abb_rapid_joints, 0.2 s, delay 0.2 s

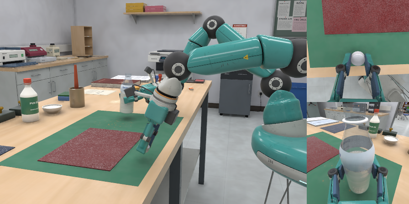R joints 51 27 114 129 56 5, 533 -540 89, 98 -13 -17, -12 -99 7, 51. L joints -28 71 41 -11 58 162, 650 -137 47, 24 -28 -93, -76 -65 0, 29. Torso joints 500. Camera 987 511 334, -48 -85 -22, -87 49 1
T_ROB_R: MoveAbsJ [51.1,27.4,114.1,128.7,56.1,5.2], vmax, fine, tool0;
T_ROB_R: g_MoveTo 51.2;
T_ROB_L: MoveAbsJ [-28.4,70.5,41.0,-11.1,57.9,161.8], vmax, fine, tool0;
T_ROB_L: g_MoveTo 29.1;
Set_torso [500.2];

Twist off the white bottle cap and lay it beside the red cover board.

T_ROB_R: MoveAbsJ [50.8,33.1,98.4,136.1,45.7,10.7], vmax, fine, tool0;
T_ROB_R: g_MoveTo 48.1;
T_ROB_L: MoveAbsJ [-27.9,71.8,42.5,-11.4,55.1,161.9], vmax, fine, tool0;
T_ROB_L: g_MoveTo 18.0;
